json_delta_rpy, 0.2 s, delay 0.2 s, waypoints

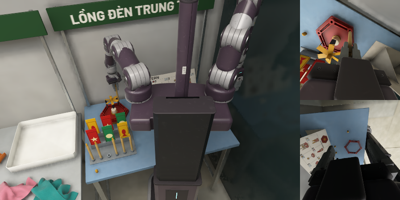R 260 -310 383, 0 0 -100, -93 -38 0, 94. L 480 417 167, 0 -1 -100, 50 -86 0, 13. Base. Camera -665 77 1140, 72 6 -69, 4 -100 -5

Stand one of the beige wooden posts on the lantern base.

{"right": {"position": {"x": 0.1, "y": -0.1, "z": -0.1}, "rotation": {"roll": -0.1, "pitch": -0.1, "yaw": 0.3}}, "left": {"position": {"x": -0.4, "y": 2.0, "z": -4.6}, "grip": 0.00}, "base": {"forward": 0.4, "left": -0.1, "turn_left": 0.0}}
